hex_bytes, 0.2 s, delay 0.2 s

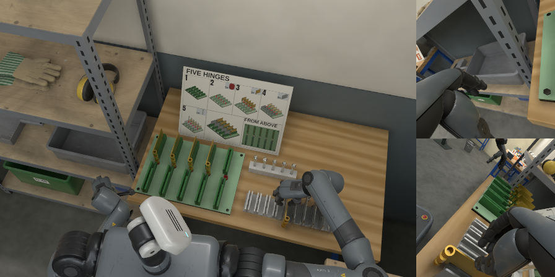R 229 1421 565, -1 100 1, -97 -2 26, 14, tips 16 32 123, 25 62 125, 6 62 125, -13 40 67. L -409 1480 626, 0 100 0, 48 0 -88, 96, tips 17 13 122, 29 -106 123, 6 -107 125, -18 -107 121. Base. Camera 1537, -3 86 50, 100 3 0

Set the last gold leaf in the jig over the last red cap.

7FC7FC8007F9803801D81800800800800800800800800800800800800800800800800800800000800800800800800800800800800800800800800800800
